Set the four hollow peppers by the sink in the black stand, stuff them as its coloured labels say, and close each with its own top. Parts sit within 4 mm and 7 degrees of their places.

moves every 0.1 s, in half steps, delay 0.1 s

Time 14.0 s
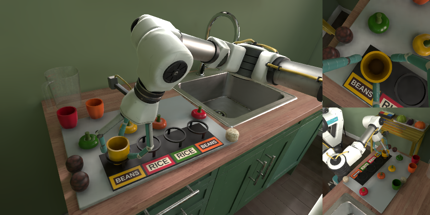C532 R478591344464591518580520556069t500458699i536520699m466519699e569541389

Ri501501500m493505501
Rm492505501
hold
Rm492505501
Rm492505501
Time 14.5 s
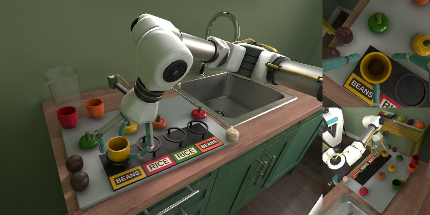C532 R478590344464592518580520556073t500457699i538521699m464521699e569541389

Rt500499501m491505502
hold
Rm491505502
Rm491506502
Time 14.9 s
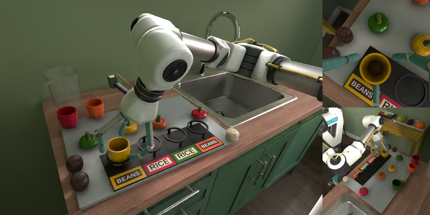C532 R478590344464592518580520556074t500456700i538521699m463521699e569541389

hold
hold
hold
R499492498m491506501
R499474498
